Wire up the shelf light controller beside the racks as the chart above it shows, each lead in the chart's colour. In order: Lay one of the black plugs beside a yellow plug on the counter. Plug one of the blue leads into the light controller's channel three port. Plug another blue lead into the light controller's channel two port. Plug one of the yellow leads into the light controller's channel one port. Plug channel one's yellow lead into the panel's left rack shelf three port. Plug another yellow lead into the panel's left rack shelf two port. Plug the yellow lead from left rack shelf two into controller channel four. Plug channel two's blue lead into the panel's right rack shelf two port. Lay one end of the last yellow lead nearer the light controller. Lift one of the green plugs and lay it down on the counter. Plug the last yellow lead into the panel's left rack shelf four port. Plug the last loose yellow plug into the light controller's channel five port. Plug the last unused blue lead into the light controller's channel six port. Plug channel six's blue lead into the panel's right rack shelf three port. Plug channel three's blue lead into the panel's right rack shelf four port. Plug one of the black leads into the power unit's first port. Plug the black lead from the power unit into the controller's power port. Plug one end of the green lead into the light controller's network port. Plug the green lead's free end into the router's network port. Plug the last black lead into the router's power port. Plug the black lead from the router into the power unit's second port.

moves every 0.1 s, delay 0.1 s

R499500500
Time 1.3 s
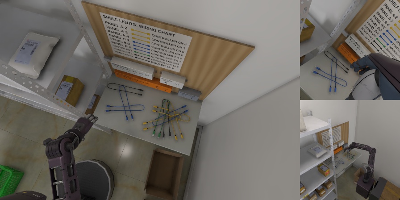C570 R427677283500600500525500597080t513490603i518589604m503590605r489590602l476588586e434646195

R499497500
R499490500e500491500
R498481500e500482500
R498476500e501477500
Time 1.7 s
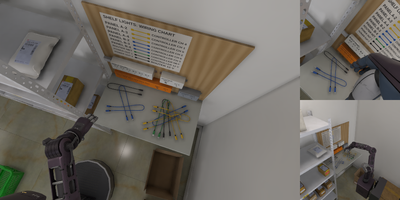C570 R427675283500600500525500597080t513490603i518589604m503590605r489590602l476588586e434645195

R498477499e501478500
R499482500e501481499
R499491500
hold
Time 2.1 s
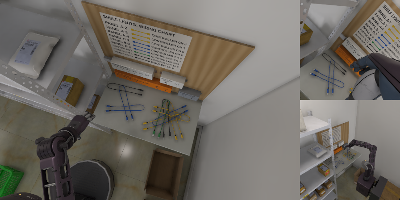C570 R427666283500600500525500597080t513490603i518589604m503590605r489590602l476588586e434636195

hold
hold
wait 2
Ri499500500m500494500r500499500
Ri497500500m500472495r500483501l501493503
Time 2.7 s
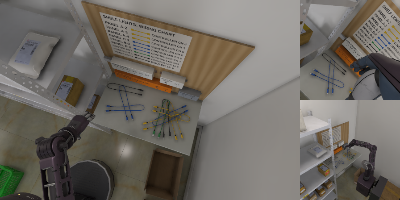C570 R427667283500600500525500597080t513490603i518589604m503590605r489590602l476588586e434636195

Ri496500500m501453477r501456489l503469505
Ri496500500m502457463r502447464l506449489
Rm502476466r502464455l505454464
Rm501492481r501487467l504477460
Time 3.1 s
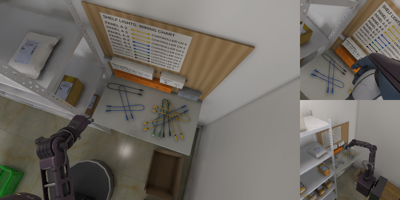C570 R427667283500600500525500597064t513490603i514589604m504544584r490546591l478556590e434636195

Rr501499485l501497475
Rm500499496r500500496l500500494
Rr500500498l500500498
R500500499r500500499
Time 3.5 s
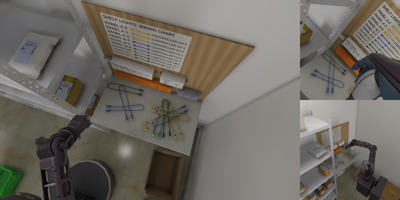C570 R427667283500600500525500597060t513489603i513588604m505536565r492534557l482533552e434636195

R503500499501500499500m500500499l500500499
R509501498503500498500l500500499e504502492
R515502497505500498500e506503487
R520504495506499497500e507505483
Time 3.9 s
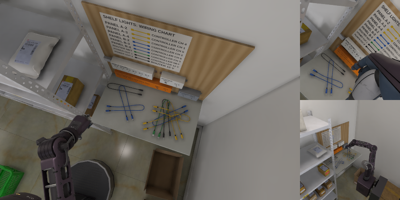C570 R429667283501600501525498597060t513489603i513588604m505536563r492534556l482532551e434636194

R524506493507499496500e509507480
R528508492509498496500e510509477
R530511490510497496500e512512473
R530515489511496495500e512515472
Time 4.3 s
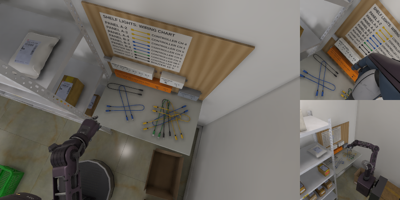C570 R439669280505599511523488597060t513489603i513588604m505536563r492534556l482533550e437638186

R528519488512495495500e513519471
R524523488513493495500e514522470
R520528487513492496500e515527471
R514532487513491496500e515531472
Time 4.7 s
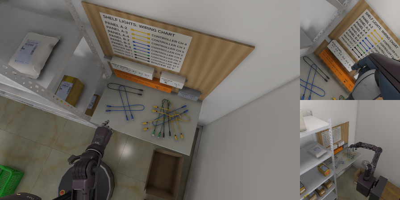C570 R450676276510595528515471594060t513489603i513588604m505536563r492534556l482533550e442645175

R508535487512490497500e515535475
R503539488510490497500
R499543489507490497500e515543482
R495546492504491497500e514545488
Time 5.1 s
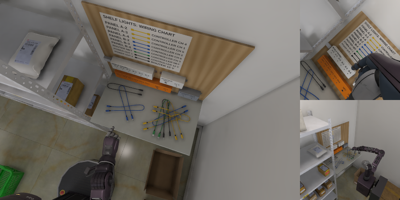C570 R455690271510589545501455589060t513489603i513588604m505536563r492534556l482533550e448658165

R489548496501490496500e513545494
R482549500499489495500e512545501
R473547505499486494500e511543508
R465545510499484493500e511540515
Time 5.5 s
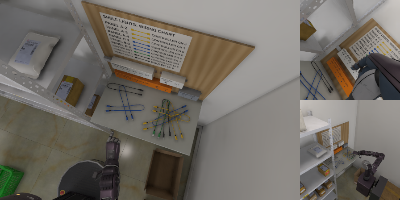C570 R452708269508586550486452586060t513489603i513588604m505536563r492534556l482533550e453676161

R458540514499482491500e510533522
R453533515499481489500e507525528
R450529514500479488500
R450524513501479487500
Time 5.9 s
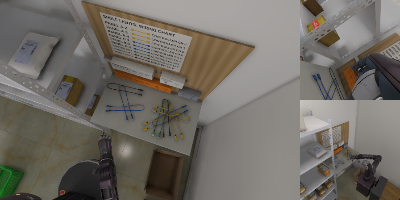C570 R436724274506586551459456580060t513489603i513588604m505536563r492534556l482533550e457690170

R452519511502479485500
R455515508502479484500e502511530
R459513505502479484500e501499530
R465510504503481484500e501488528
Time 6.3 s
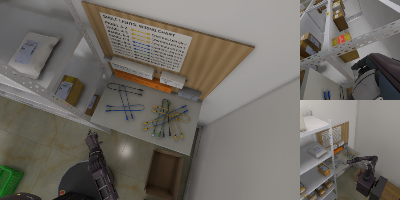C570 R417733279508584554430466563060t513489603i513588604m505536563r492534556l482533550e458697182

R470509501503483484500
R475508499503484485500
R480507498502486486500
R485506499502488487500
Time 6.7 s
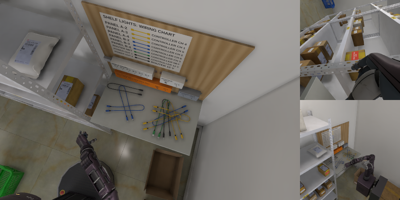C570 R406736281512579560411482542060t513489603i513588604m505536563r492534556l482533550e458695192

R488504499502490488500
R491503498502492491500
R494502498501495493500
R497501499501497495500
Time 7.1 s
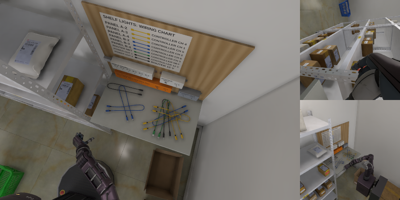C570 R401738280515575564404496528060t513489603i513588604m505536563r492534556l482533550e458695197

R498501500
hold
hold
hold
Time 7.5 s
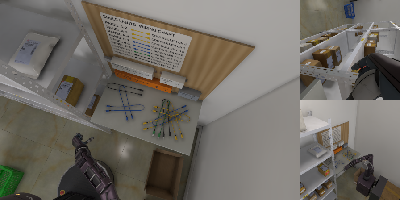C570 R401739280517574565403500525060t513489603i513588604m505536563r492534556l482533550e458695197

hold
hold
R498499499
R497499499
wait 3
B502499500
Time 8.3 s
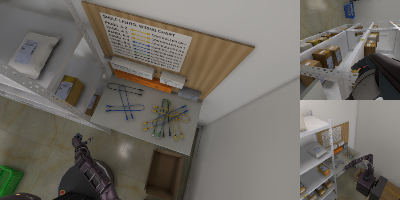C570 R400739280517574565403500525060t513489603i513588604m505536563r492534556l482533550e458695198

B509496498
B519491497
R501501503 B530486495
B539482494
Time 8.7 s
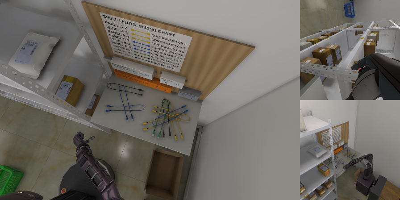C570 R404738283517574565403500526060t513489603i513588604m505536563r492534556l482533550e460695200

B548478492
B554476491
B558474490
B561472489
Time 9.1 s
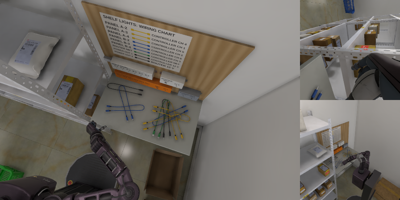C570 R421739300519574564404500528060t513489603i513588604m505536563r492534556l482533550e474695213

B562471489
B562471490
B561472490
B557474490
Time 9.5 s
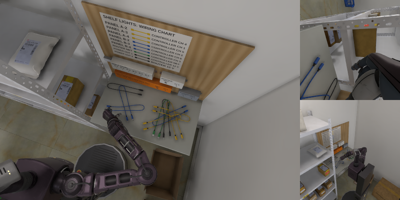C570 R443739319521574564405500531060t513489603i513588604m505536563r492534556l482533550e493695231

B550477491
B543480493
B535484494
B525489496
